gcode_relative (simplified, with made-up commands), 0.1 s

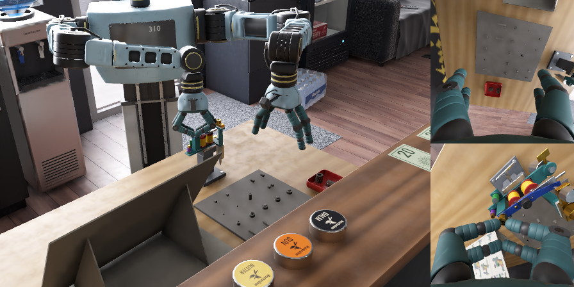R 384 118 974, 20 -2 -98, 9 100 0, 5, tips 19 -9 108, 19 12 108, -19 6 108, -19 -6 108. L 559 318 1059, 0 0 -100, -72 -69 0, 112, tips 18 66 131, 19 -66 131, -19 -66 131, -19 66 131. Base. Camera 1593 21 1639, -86 11 -49, 14 99 -3

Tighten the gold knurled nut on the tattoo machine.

T1 G91 G1 X-1.3 Y-3.4 Z0.1 A0.0 B0.0 C-11.5 S0.0
